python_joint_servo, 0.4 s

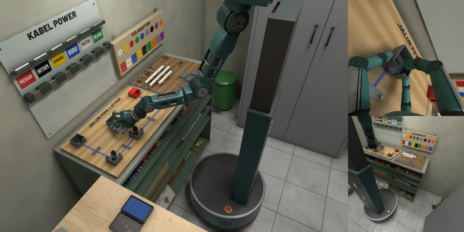R joints -43 18 72 1 -38 84, 564 329 924, 90 -2 -43, 20 -87 46, 38, tips 0 -38 152, 4 2 144, -34 19 152. Torso joints 773. Base. Camera -208 988 1823, 38 -62 -68, -88 -47 -6
arm.servo_j([-0.753, 0.306, 1.259, 0.017, -0.671, 1.458])
arm.gripper.move(0.038)
arm.move_thumb(0.000, -0.038, 0.152)
arm.move_index(0.004, 0.002, 0.144)
arm.move_middle(-0.034, 0.019, 0.152)
torso.move(0.773)
base.move(0.000, 0.000, 0.000)

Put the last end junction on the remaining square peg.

arm.servo_j([-0.753, 0.314, 1.208, 0.017, -0.628, 1.457])
arm.gripper.move(0.023)
arm.move_thumb(0.000, -0.021, 0.147)
arm.move_middle(-0.013, 0.008, 0.146)
